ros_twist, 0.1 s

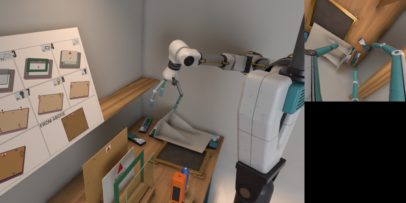R 583 -167 291, 27 2 -96, 87 43 25, 124, tips 0 -68 200, 60 35 200, -60 34 200. Base. Camera -182 613 775, 67 -62 -40, -67 -74 3

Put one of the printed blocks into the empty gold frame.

twist: {linear: {x: 0.020, y: -0.076, z: -0.106}, angular: {x: -0.24, y: -0.44, z: 0.67}}
gripper: {position: 0.105}
thumb: {thumb_x: 0.000, thumb_y: 0.035, thumb_z: 0.000}
index: {index_x: -0.032, index_y: -0.019, index_z: 0.000}
middle: {middle_x: 0.029, middle_y: -0.015, middle_z: 0.000}
cmd_vel: {linear: {x: 0.000, y: 0.000}, angular: {z: 0.00}}
